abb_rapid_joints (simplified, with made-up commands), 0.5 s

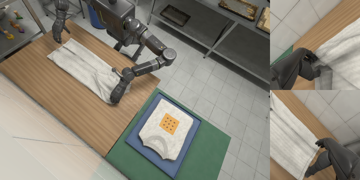R joints -44 119 65 138 73 -64 67, 409 -176 106, 0 0 -100, 96 27 0, 96, tips 15 -12 123, 21 106 124, 4 106 125, -13 106 122, -27 101 104. L joints 80 86 -75 113 64 -54 39, 486 424 16, 3 1 -100, -100 -6 -3, 36, tips 15 -23 124, 21 -73 125, 4 -74 125, -12 -70 121, -27 -72 109. Torso joints 186. Base. Camera 744 679 945, -39 -18 -91, -63 77 11
T_ROB_R: MoveAbsJ [-44.5,119.2,65.0,138.1,73.1,-64.4,66.5], v10, fine, tool0;
T_ROB_R: g_MoveTo 96.0;
T_ROB_R: Set_thumb [15.2,-11.9,123.1];
T_ROB_R: Set_index [20.9,106.0,123.9];
T_ROB_R: Set_middle [4.2,106.3,125.2];
T_ROB_R: Set_ring [-12.6,106.4,121.8];
T_ROB_R: Set_little [-27.4,101.2,103.9];
T_ROB_L: MoveAbsJ [79.6,86.2,-74.9,113.1,63.6,-54.1,38.7], v10, fine, tool0;
T_ROB_L: g_MoveTo 36.0;
T_ROB_L: Set_thumb [15.3,-22.5,124.0];
T_ROB_L: Set_index [20.8,-72.9,125.0];
T_ROB_L: Set_middle [4.2,-74.1,125.2];
T_ROB_L: Set_ring [-12.0,-70.3,121.4];
T_ROB_L: Set_little [-27.4,-72.3,109.0];
Set_torso [185.6];
Set_base [0.0,0.0,0.0];

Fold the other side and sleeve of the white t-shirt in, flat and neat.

T_ROB_R: Set_thumb [15.2,-12.2,123.3];
T_ROB_R: Set_index [20.8,105.4,123.9];
T_ROB_R: Set_middle [4.2,106.5,125.2];
T_ROB_R: Set_ring [-12.6,106.6,121.8];
T_ROB_R: Set_little [-27.9,104.1,102.5];
T_ROB_L: MoveAbsJ [79.1,86.2,-75.2,113.0,63.2,-53.5,39.0], v10, fine, tool0;
T_ROB_L: Set_thumb [15.1,-22.0,123.9];
T_ROB_L: Set_index [20.8,-72.2,125.0];
T_ROB_L: Set_middle [4.2,-72.2,125.2];
T_ROB_L: Set_ring [-13.0,-66.9,121.3];
T_ROB_L: Set_little [-27.5,-68.3,109.0];
Set_base [0.1,0.0,0.0];
